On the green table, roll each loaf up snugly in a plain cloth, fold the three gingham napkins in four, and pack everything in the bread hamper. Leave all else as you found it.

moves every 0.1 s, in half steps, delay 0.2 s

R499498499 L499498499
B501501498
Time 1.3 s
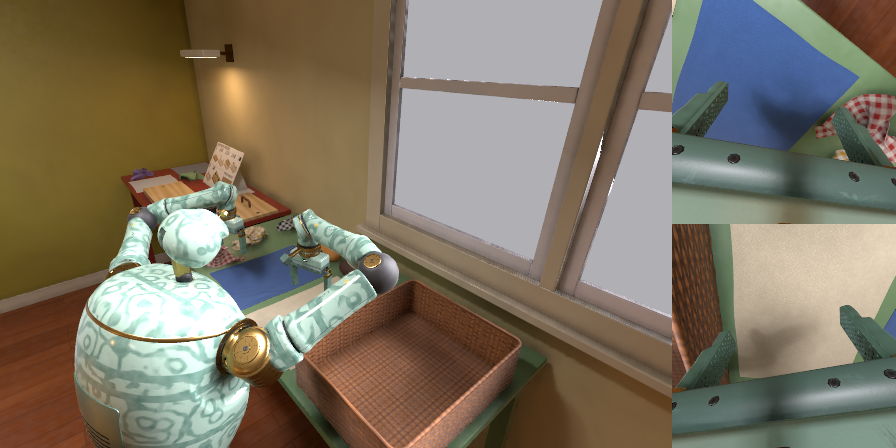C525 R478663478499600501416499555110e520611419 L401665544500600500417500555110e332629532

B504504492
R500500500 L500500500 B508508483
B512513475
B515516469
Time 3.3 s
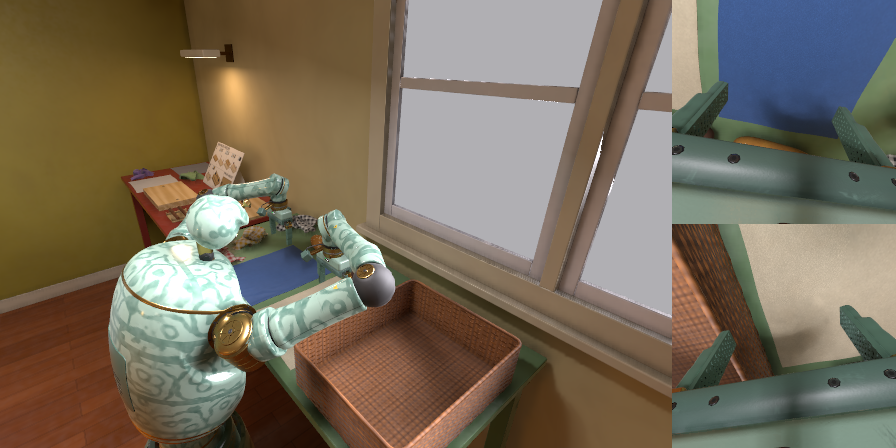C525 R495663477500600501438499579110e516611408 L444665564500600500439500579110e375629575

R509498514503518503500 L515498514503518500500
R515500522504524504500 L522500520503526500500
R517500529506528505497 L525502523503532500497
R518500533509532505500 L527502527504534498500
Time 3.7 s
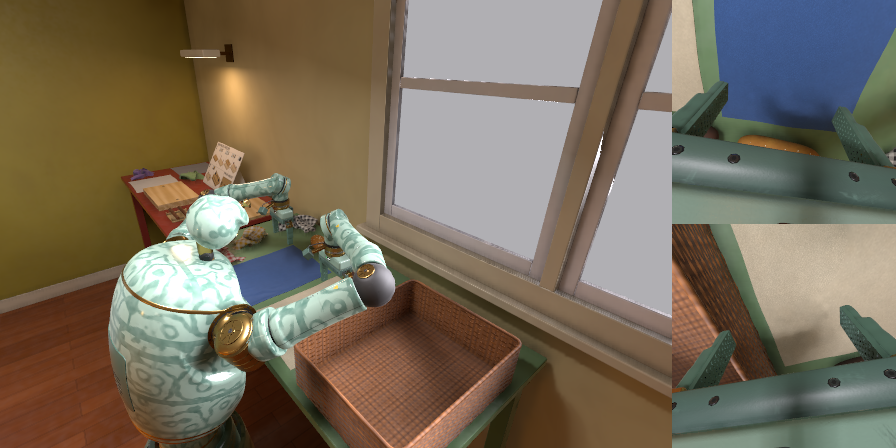C525 R496663480498600502446497584110e517611409 L447665566500600501446500584110e376629575

R518502533509532505496 L527502527506534500500
R518502533506532505500 L528502526506534500500
R519502536506532505500 L527502527504534498500
R519502539509532505500 L525502526504534498500
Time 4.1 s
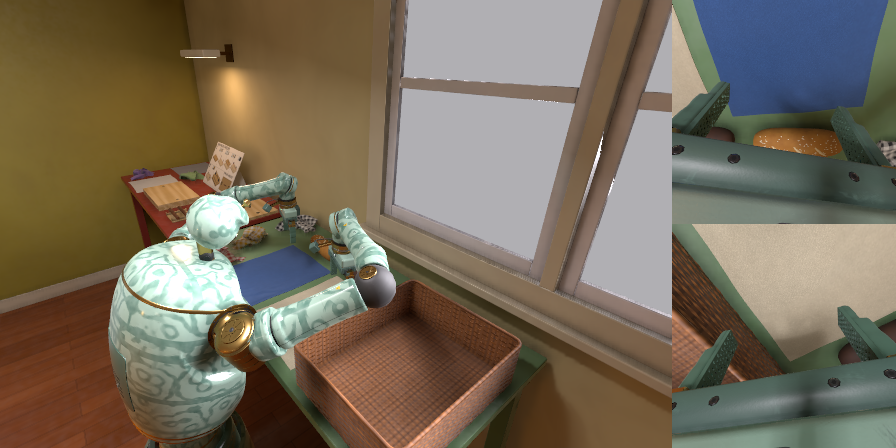C525 R501663487495600508467491594106e518614411 L453666572501600503470497595107e382632575

R519502539509530505500 L525502526504534498497
R519504539507530504500 L527504527506534500500
R517504540507532504497 L527506527506534500497
R516504542509532505500 L525504526504534498500
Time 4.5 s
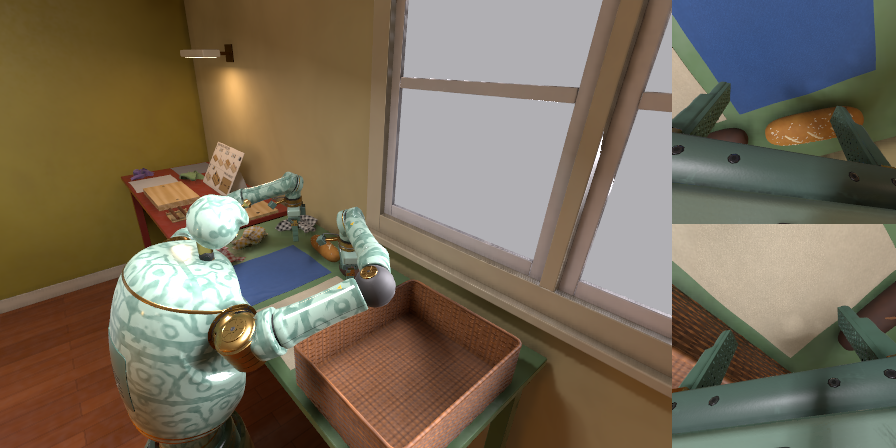C525 R505664495493599514491485598106e518617416 L459666578503600505495495600104e388635575

R519502542507530507500 L525504526504534498500
R520504543506530505500 L527504527504534498500
R519506544507532504500 L527506527504532498500
R516506545507530507500 L525508526506532500500
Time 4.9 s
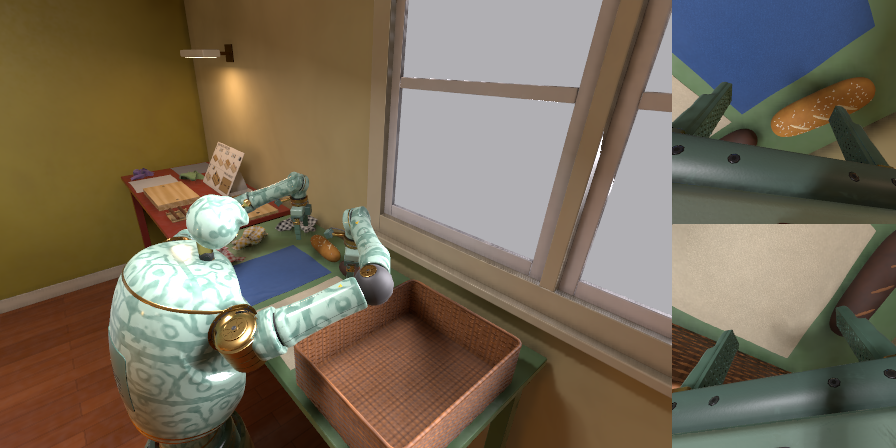C525 R509665505492598521515481597103e518619421 L465668584505600507521492597103e394639574

R518508546507530510497 L525508526506534500497
R519512547507528510500 L527510527506534500500
R519518550507528510500 L525516529507534501500
R518524552508528512500 L525518526507534501500
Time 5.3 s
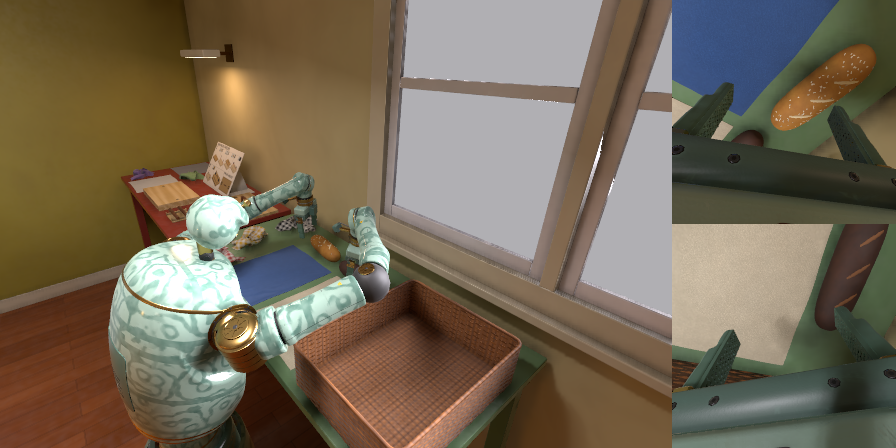C525 R513667515492596527538478590100e517623427 L471669590507599509545489589100e400643572

R516526553508528512500 L525522526506534500500
R517530556508528512500 L527524527507534498500
R517532559508528512497 L525526529508534500497
R517536559508528512500 L524528527507534501500
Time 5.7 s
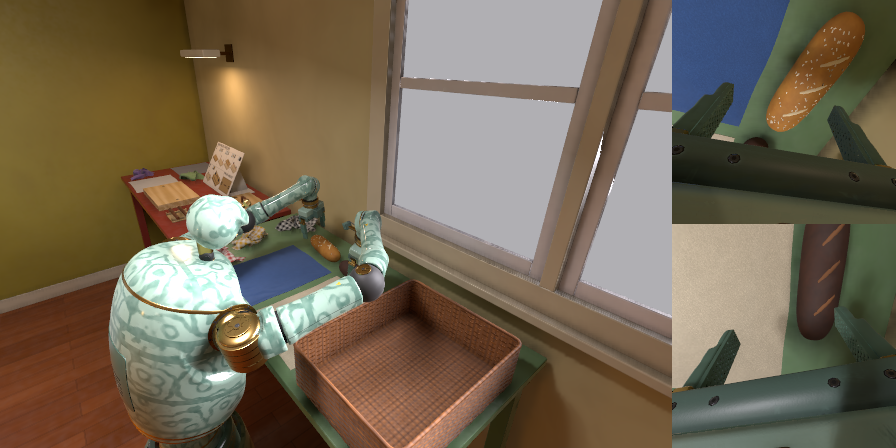C525 R518673527489594533558479578100e515629436 L477674596509599511566486574100e408647568

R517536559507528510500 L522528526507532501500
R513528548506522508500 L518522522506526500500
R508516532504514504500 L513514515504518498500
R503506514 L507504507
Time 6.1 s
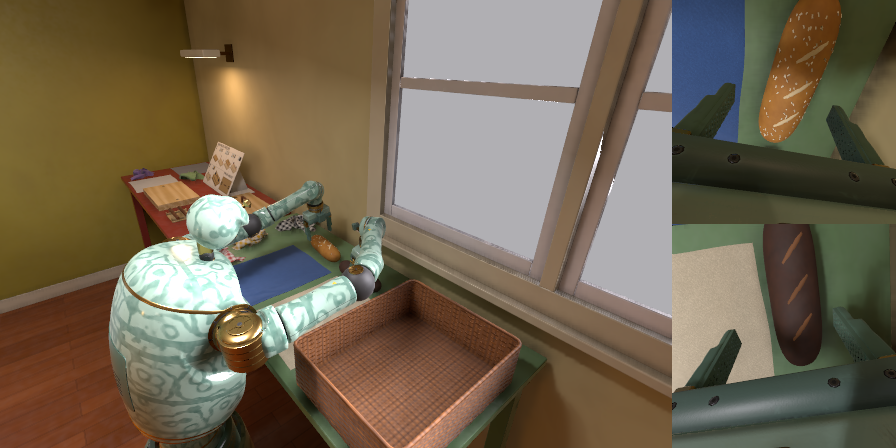C525 R521681539487591540575482564097e511636446 L482681602511599512582484554097e414650565

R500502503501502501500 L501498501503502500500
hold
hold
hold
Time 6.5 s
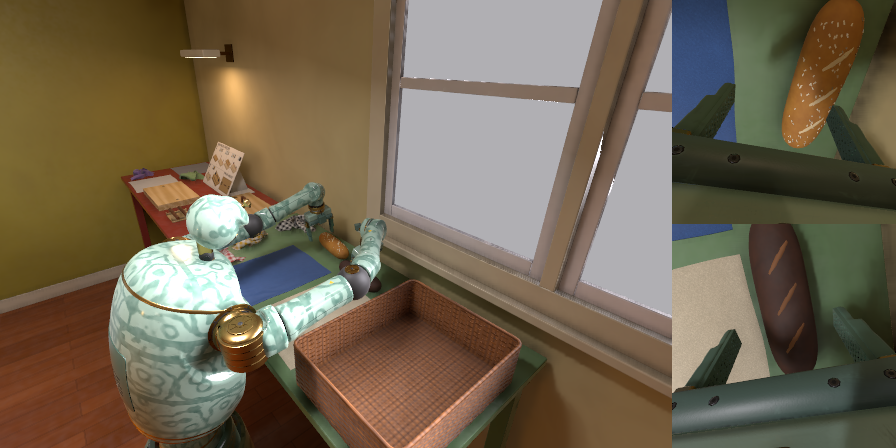C525 R522682542487590542578483560097e508638450 L483682604512598513585483549097e416650563

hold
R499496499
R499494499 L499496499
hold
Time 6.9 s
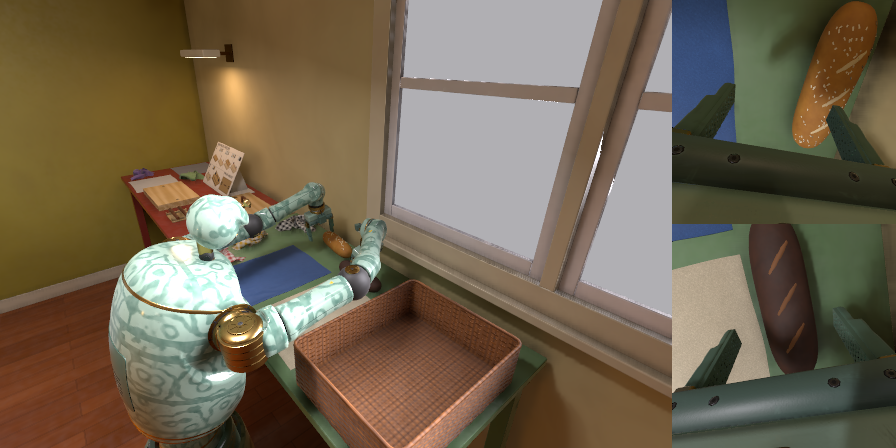C525 R522682542487590542578483560097e508638450 L483682604512598514585483549097e416650563

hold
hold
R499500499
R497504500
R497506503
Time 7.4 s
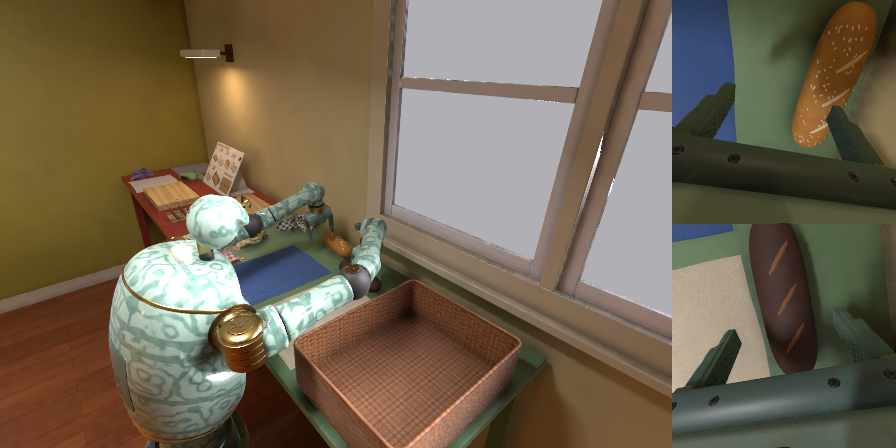C525 R522682542487590542578483560097e508638450 L483682604512598514585483549097e415650563

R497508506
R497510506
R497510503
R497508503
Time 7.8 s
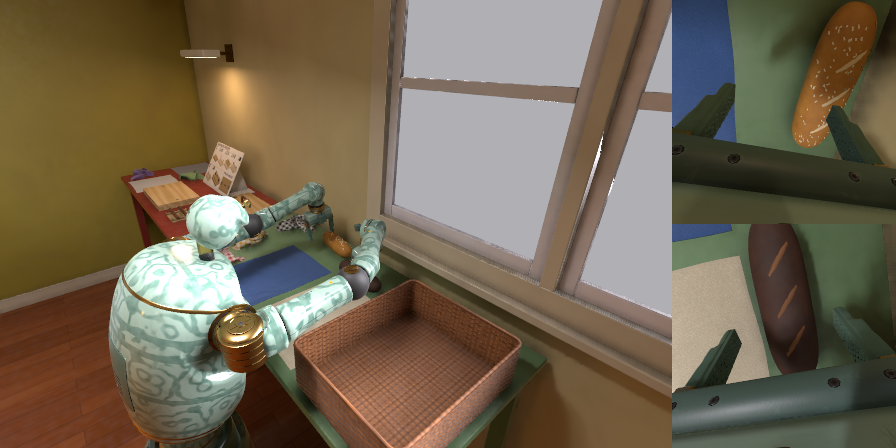C525 R522684543487590542578483560097e508639451 L483682604512598514585483549097e416650563

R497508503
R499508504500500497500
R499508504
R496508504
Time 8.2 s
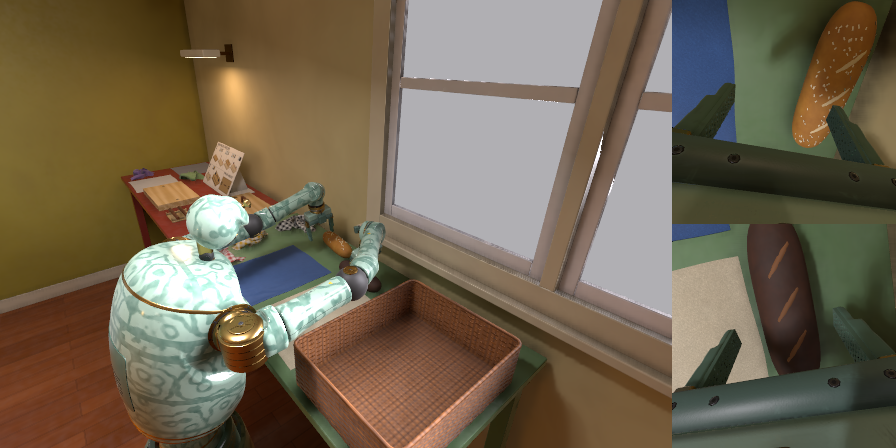C525 R522686544487590542578483560097e507640452 L483682604512598514585483549097e416650563

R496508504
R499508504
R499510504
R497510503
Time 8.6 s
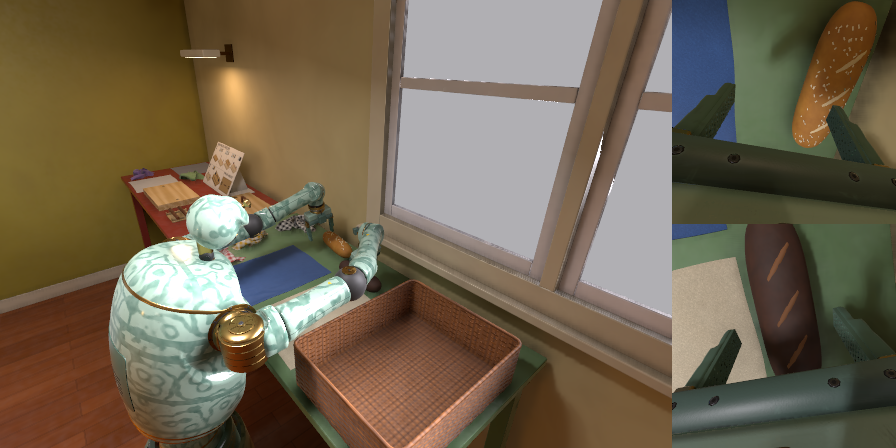C525 R521688545488590542578482560097e506641453 L483682604512598514585483549097e416650563

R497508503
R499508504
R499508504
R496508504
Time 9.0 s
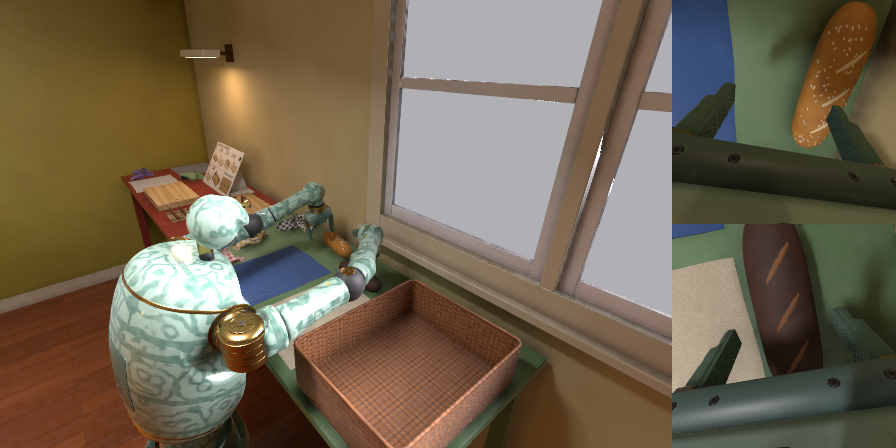C525 R521690546488590542578483560097e505642454 L483682604512598514585483549097e416650563

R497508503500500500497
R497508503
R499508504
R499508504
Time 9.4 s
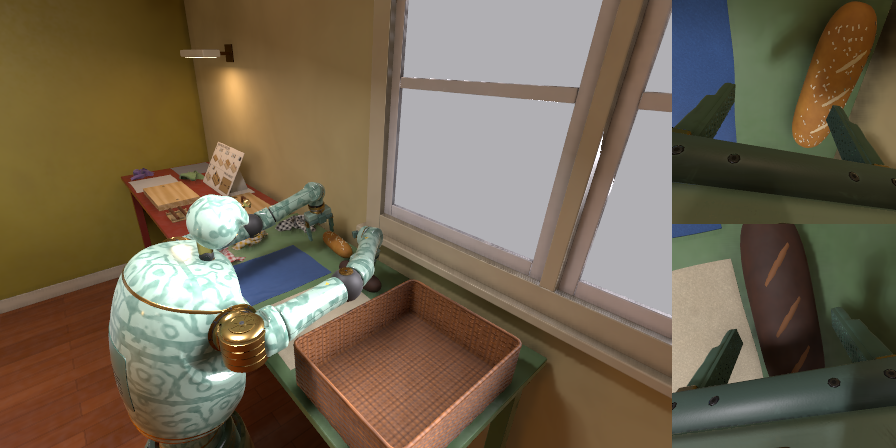C525 R521693547488590542578483560094e504644456 L483682604512598514585483549097e416650563

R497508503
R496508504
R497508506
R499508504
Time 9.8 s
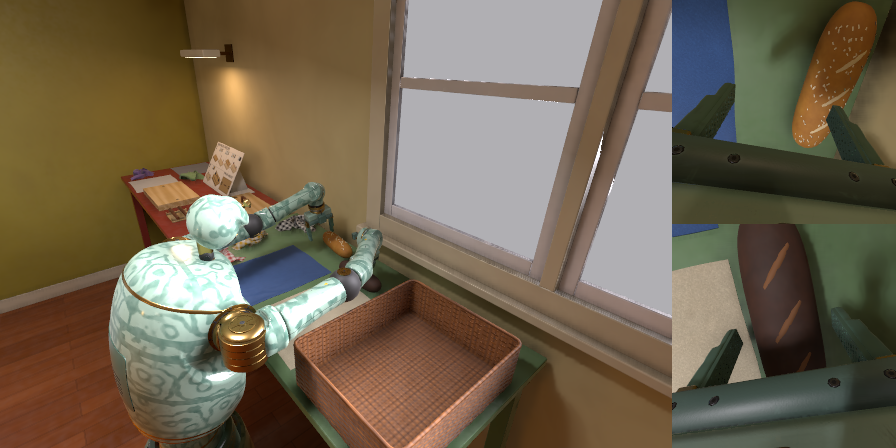C525 R520695548488590541578483560094e503645457 L483682604512598514585483549097e416650563

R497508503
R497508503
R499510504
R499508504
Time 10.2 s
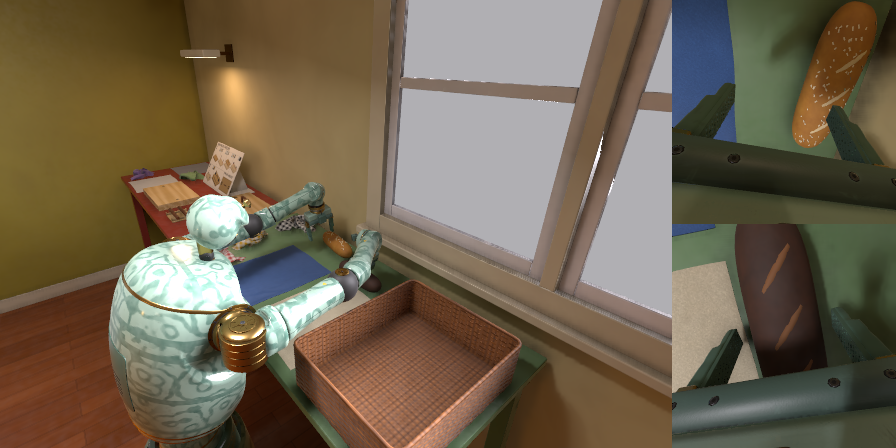C525 R520697550488590542578483560094e501646459 L483682604512598514585483549097e416650563

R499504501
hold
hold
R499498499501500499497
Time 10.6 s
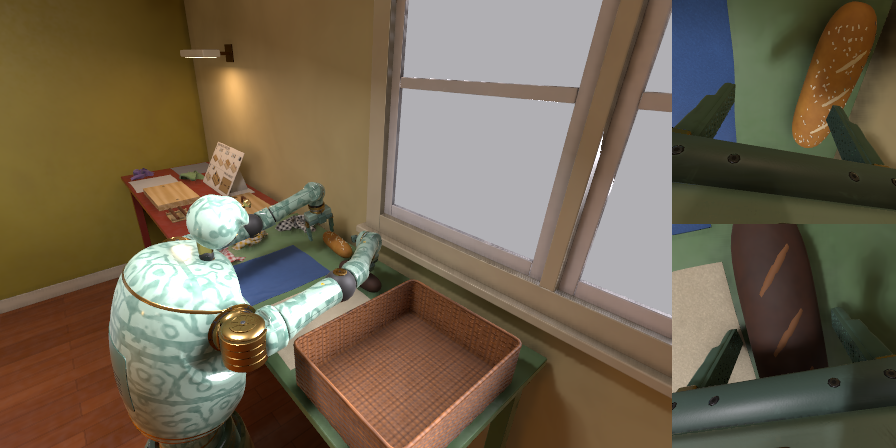C525 R520699550488590542578483560094e500647460 L483682604512598514585483549097e416650563

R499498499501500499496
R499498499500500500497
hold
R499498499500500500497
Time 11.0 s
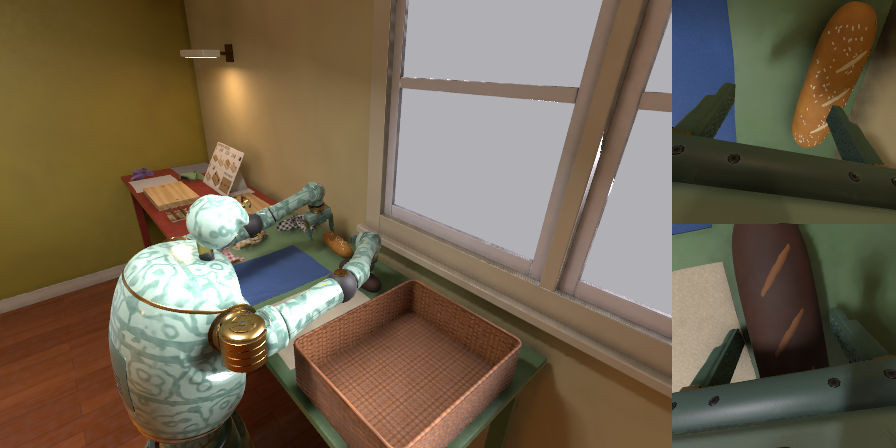C525 R520699550489590542578482560088e500647460 L483682604512598514585483549097e416650563

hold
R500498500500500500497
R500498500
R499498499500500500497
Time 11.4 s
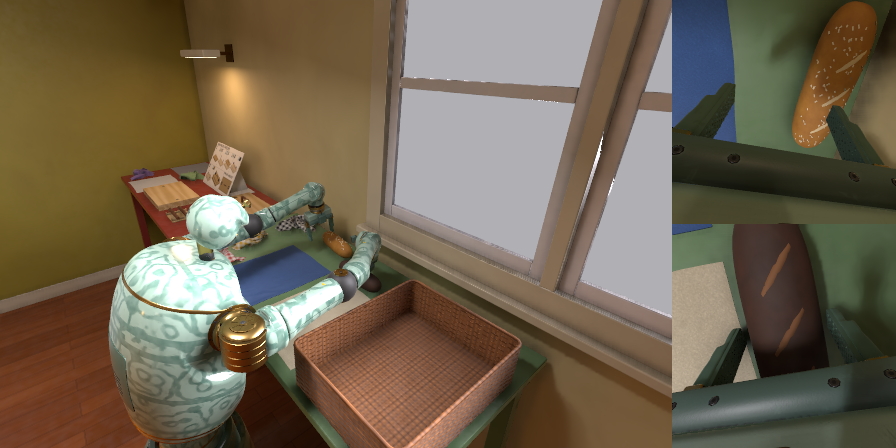C525 R520699550488590542578482560082e500647460 L483682604512598514585483549097e416650563

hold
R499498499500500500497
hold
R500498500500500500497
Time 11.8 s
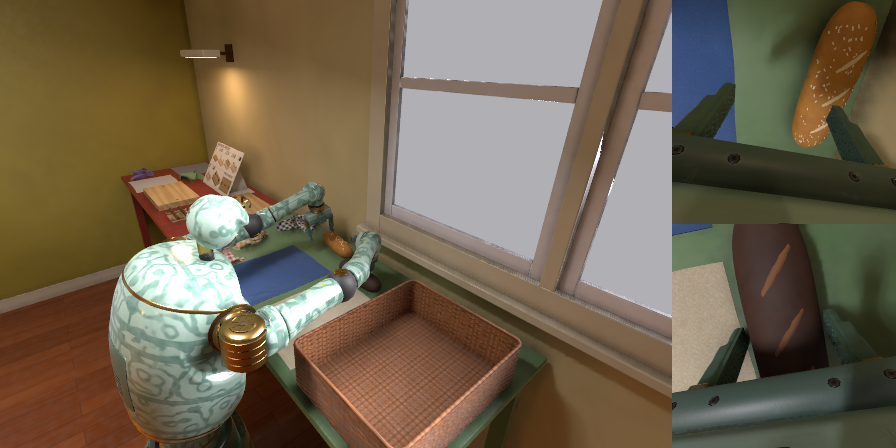C525 R520699550488590542578482560076e500647460 L483682604512598514585483549097e416650563

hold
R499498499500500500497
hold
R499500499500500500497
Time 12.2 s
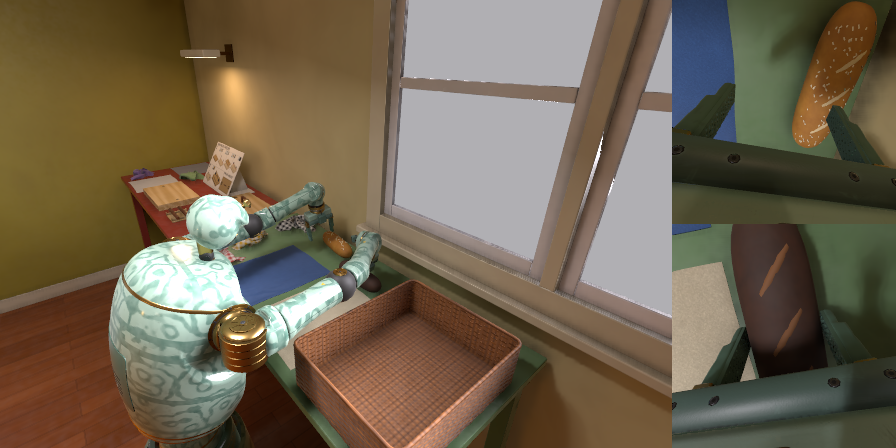C525 R520698550488590542578482560070e500647460 L483682604512598514585483549097e416650563

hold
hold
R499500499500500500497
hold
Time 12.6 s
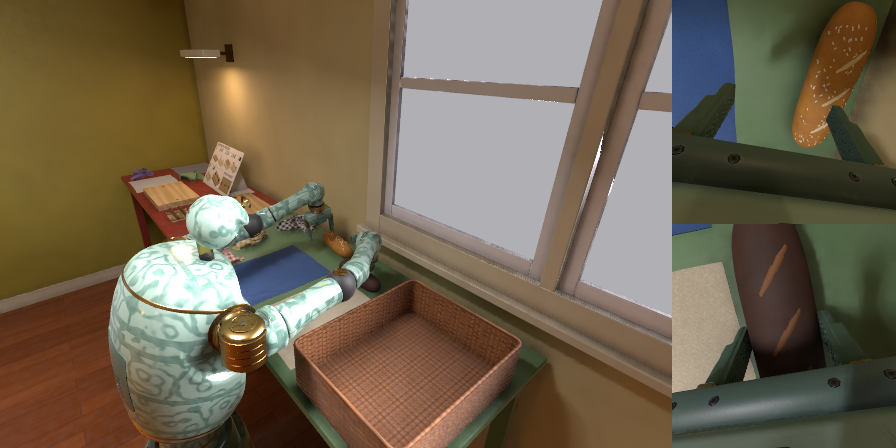C525 R520698550488590542578482560068e500647460 L483682604512598514585483549097e416650563

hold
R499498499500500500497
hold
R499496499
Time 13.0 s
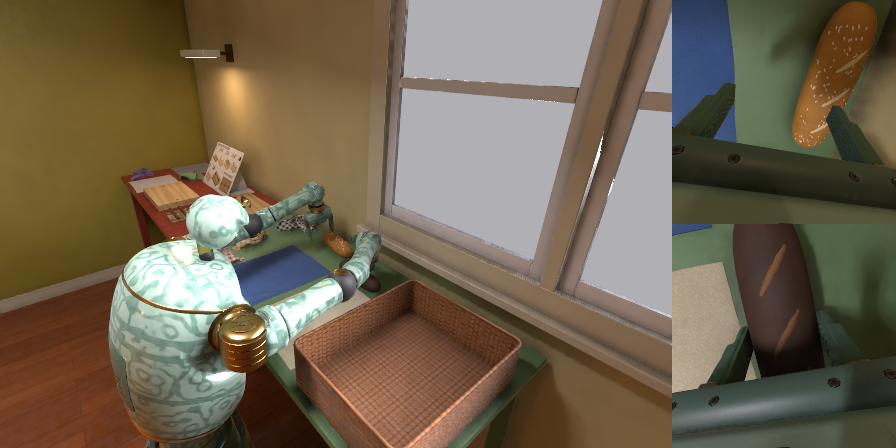C525 R520698550488590542578482560065e500647460 L483682604512598514585483549097e416650563

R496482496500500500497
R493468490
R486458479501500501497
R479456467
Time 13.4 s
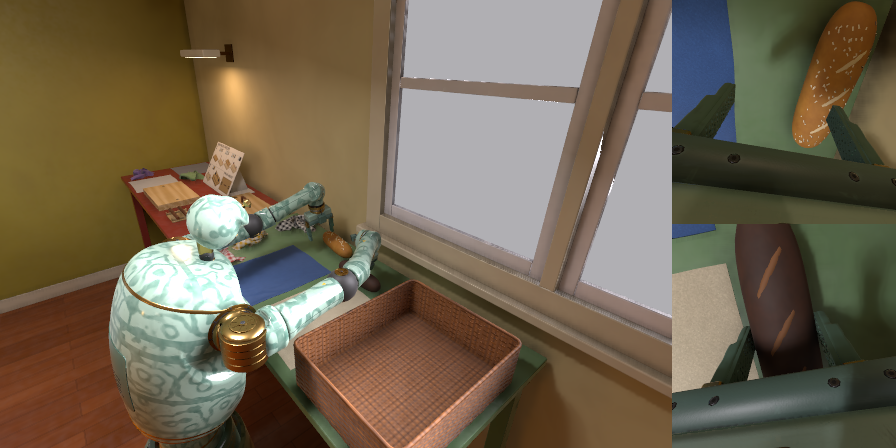C525 R519696550488590542578483560061e501646459 L483682604512598514585483549097e416650563

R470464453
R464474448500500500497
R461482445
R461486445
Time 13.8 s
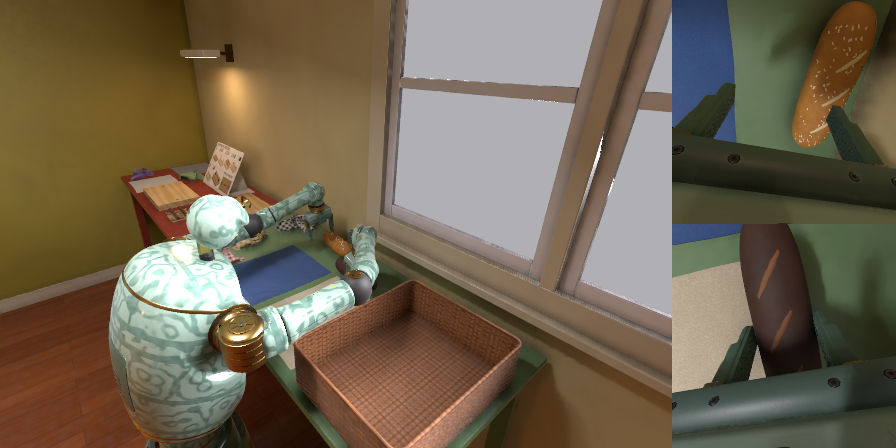C525 R514689542488590542578482560059e509642449 L483682604512598514585483549097e416650563

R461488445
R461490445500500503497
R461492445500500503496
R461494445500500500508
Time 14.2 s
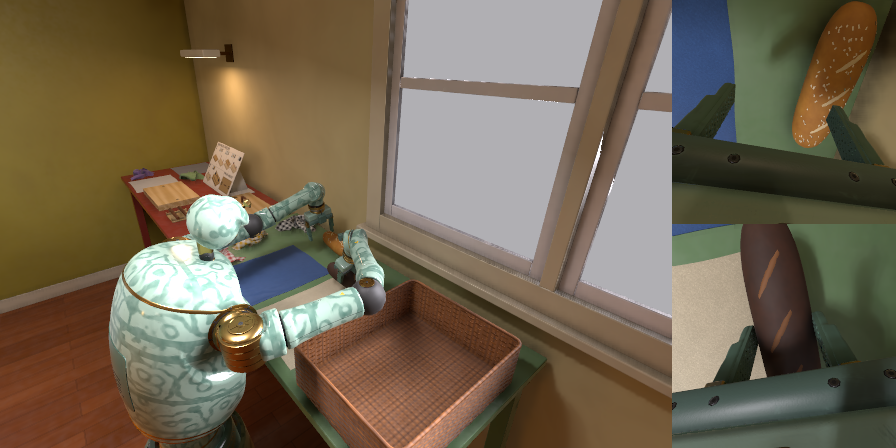C525 R506686530489590542578482560057e517639436 L483682604512598514585483549097e416650563

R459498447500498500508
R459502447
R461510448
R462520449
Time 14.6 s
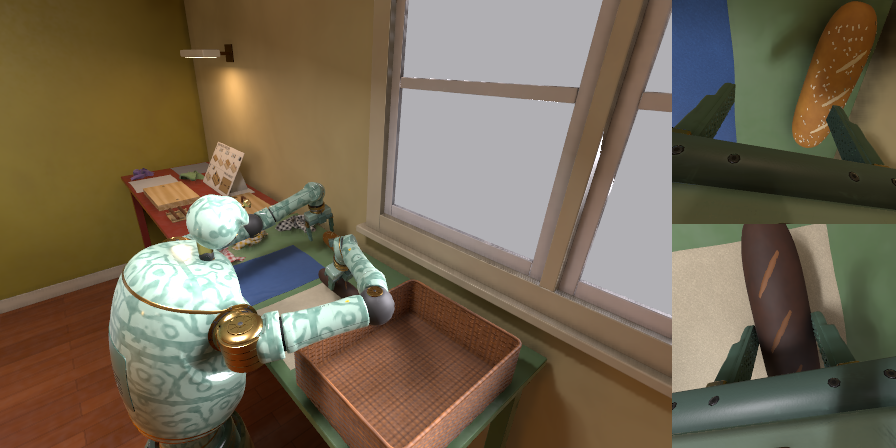C525 R498686519488590542578482560055e521639426 L483682604512598514585483549097e416650563

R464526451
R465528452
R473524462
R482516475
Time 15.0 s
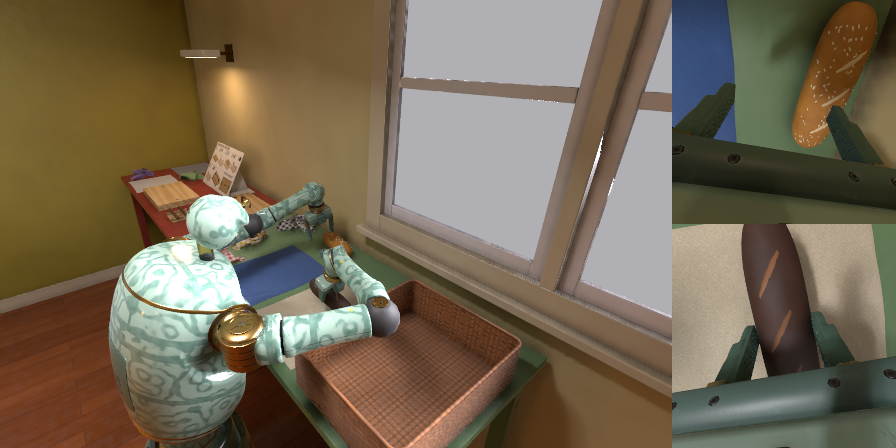C525 R491691508488590542578482560055e523641418 L483682604512598514585483549097e416650563

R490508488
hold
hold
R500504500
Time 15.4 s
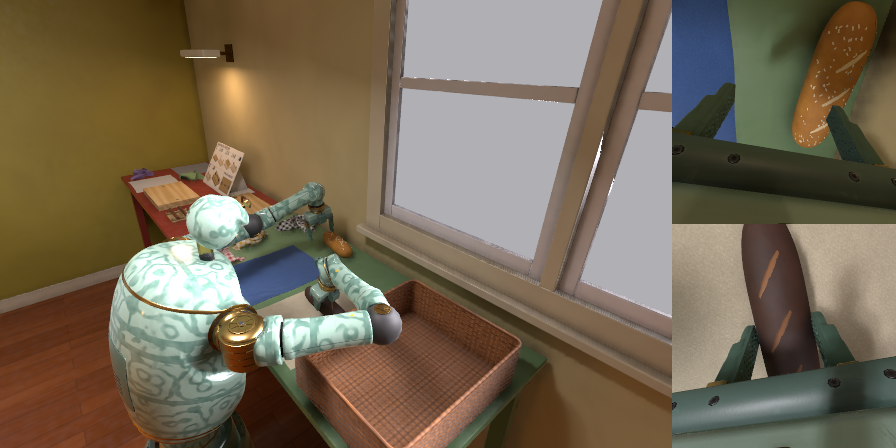C525 R487695504488590542578482560055e523643415 L483682604512598514585483549097e416650563

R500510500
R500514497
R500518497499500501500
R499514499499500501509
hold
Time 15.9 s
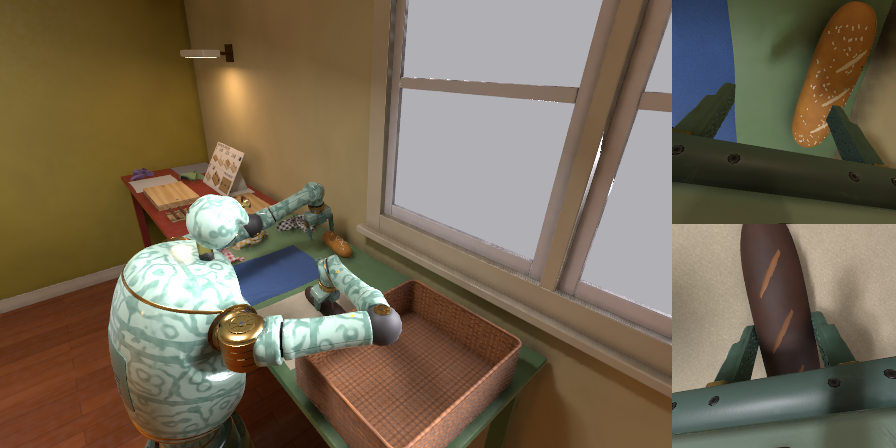C525 R488696504488590542578482560056e524644414 L483682604512598514585483549097e416650563

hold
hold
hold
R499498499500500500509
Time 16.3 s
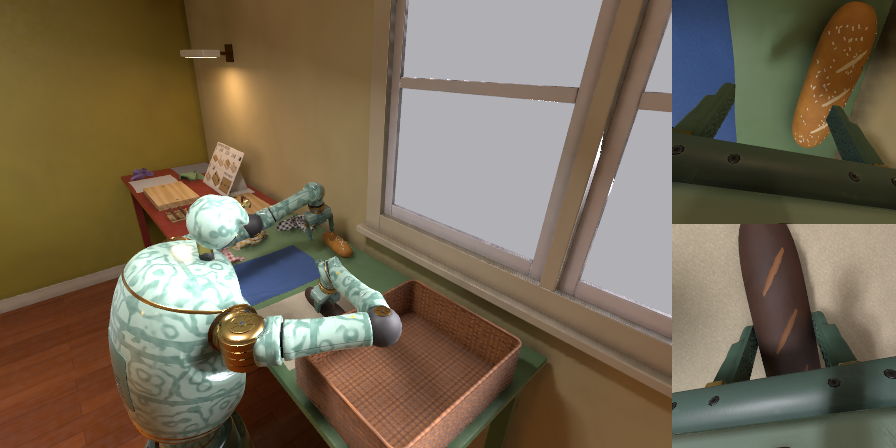C525 R488697504488590543578482560057e524644414 L483682604512598514585483549097e416650563

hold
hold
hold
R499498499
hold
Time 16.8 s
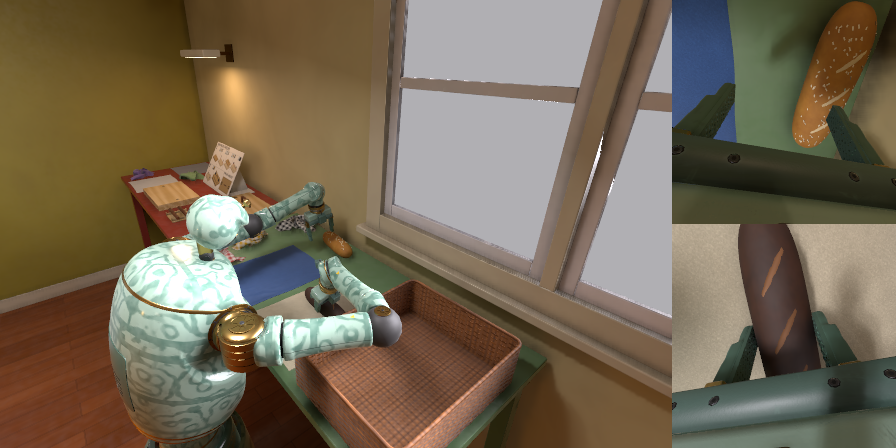C525 R488697504488590542578482560058e524644414 L483682604512598514585483549097e416650563

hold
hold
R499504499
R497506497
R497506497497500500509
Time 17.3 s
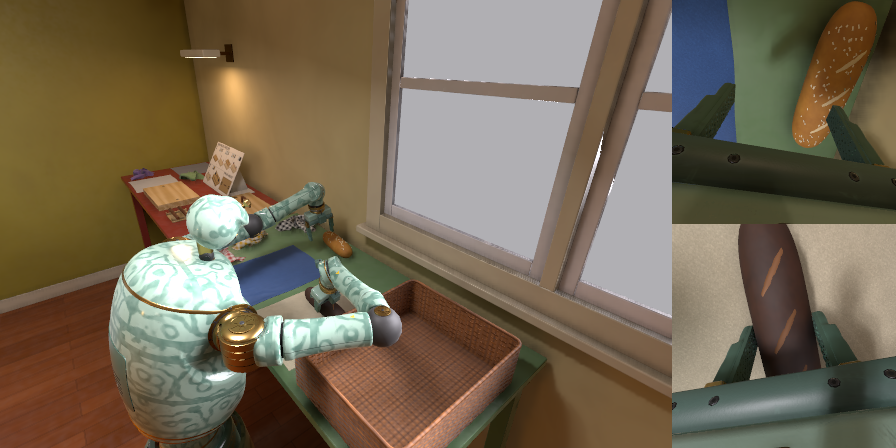C525 R488697504488590542578482560058e524644414 L483682604512598514585483549097e416650563

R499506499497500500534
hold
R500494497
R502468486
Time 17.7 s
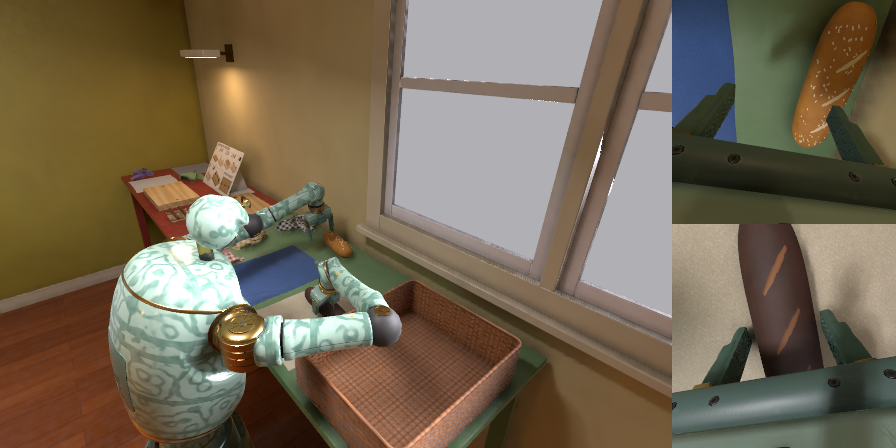C525 R488698504488590542578483560088e523645415 L483682604512598514585483549097e416650563

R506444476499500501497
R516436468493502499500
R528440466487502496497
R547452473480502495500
